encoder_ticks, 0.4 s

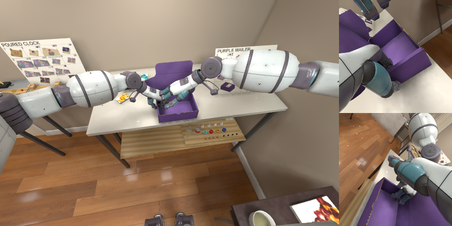R joints 93 53 -95 111 102 -40 -47, 598 -72 1003, 16 12 -98, -3 99 12, 0, tips 83 118 98, 33 101 130, 7 105 138. L joints 81 39 -89 92 93 -45 -42, 673 36 879, 7 1 -100, -8 100 0, 4, tips 23 -48 152, 29 -72 153, 6 -72 153. Torso joints 541. Base. Head -4 53. Camera 137 -6 1511, 60 -4 -80, -7 -100 0
3103,2648,967,3315,3214,1593,1515,0,83,118,98,33,101,130,7,105,138,2971,2488,1033,3092,3109,1532,1565,4,23,-48,152,29,-72,153,6,-72,153,541,0,0,2048,2002,2648

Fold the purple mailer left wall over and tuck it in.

3035,2605,943,3305,3101,1752,1563,0,83,118,98,33,101,130,7,106,138,2970,2488,1032,3092,3105,1534,1567,0,22,-54,150,29,-69,152,6,-66,151,541,0,0,2048,2001,2648
